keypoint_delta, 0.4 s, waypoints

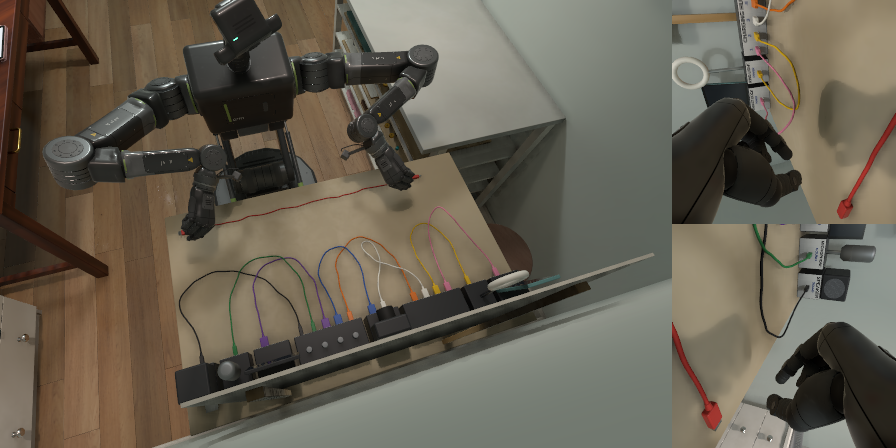R -357 929 404, -68 63 -38, 48 -1 -88, 5, tips 15 33 124, 16 61 126, 7 44 74, -10 40 66, -22 39 60. L 273 931 596, 77 63 10, -13 0 99, 5, tips 15 -33 125, 16 -61 125, 6 -44 74, -10 -40 66, -22 -39 59. Base. Camera 997, 5 90 43, 100 -6 0

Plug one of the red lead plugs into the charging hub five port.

R489511520488498533480498529t500500500i500500500m499500500r500500500l501500500 L538511536491499525497499535t500500500i499500500m500500500r500500500l500500500 B500500500
